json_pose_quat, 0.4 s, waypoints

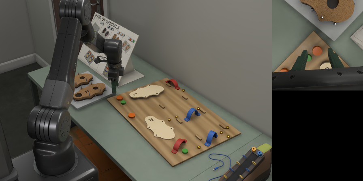R 543 306 78, 0 1 -100, 71 71 1, 51. Base. Camera -298 -968 1071, 50 66 -55, 79 -61 -1
{"arm": {"position": [0.543, 0.306, 0.078], "rotation": [0.003, -0.384, -0.924, -0.004], "gripper": 0.051}, "base": [0.000, 0.000, 0.000]}

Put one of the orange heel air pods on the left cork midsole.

{"arm": {"position": [0.555, 0.289, 0.060], "rotation": [0.001, -0.428, -0.904, 0.000], "gripper": 0.046}}
